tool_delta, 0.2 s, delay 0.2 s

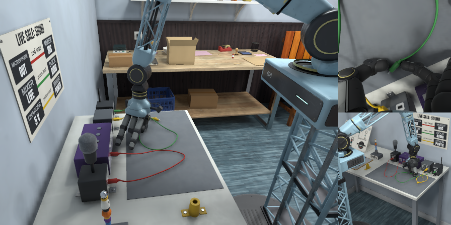R -115 564 833, -3 100 -7, -36 -8 -93, 25, tips 0 -25 158, 30 125 157, 0 23 160, -30 124 157. Base. Camera 572, 1 48 88, 100 -3 0

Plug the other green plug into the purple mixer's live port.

R507490499500498523499t500501500i500500500m500500500r500500500 B500500500
